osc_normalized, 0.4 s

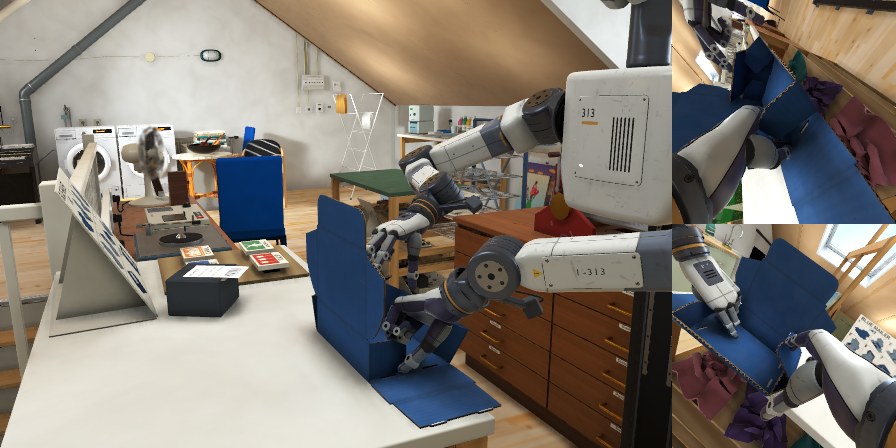R 514 -109 933, 35 22 -91, 88 26 40, 96, tips 15 -12 123, 24 107 124, 6 106 125, -10 41 66, -21 39 60. L 596 97 865, 52 -2 -86, 2 100 -1, 28, tips 14 -44 123, 21 -110 123, 5 -65 120, -10 -41 64, -21 -39 59. Base. Camera 969 810 1264, -35 -91 -22, -93 36 -3

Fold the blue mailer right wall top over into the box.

[0.090, 0.059, -0.039, 0.102, -0.174, -0.206, -1.00, 0.000, 0.000, 0.000, 0.000, 0.000, 0.000, 0.000, 0.000, 0.000, 0.000, 0.000, 0.000, 0.000, 0.000, 0.000, 0.000, 0.000, 0.000, 0.000, 0.000, 0.000, 0.73, 0.000, 0.000, 0.000, 0.000, 0.000, 0.000, 0.000, 0.000, 0.000, 0.000, 0.000, 0.000, 0.000, 0.000, 0.000, 0.000, 0.000, 0.000]
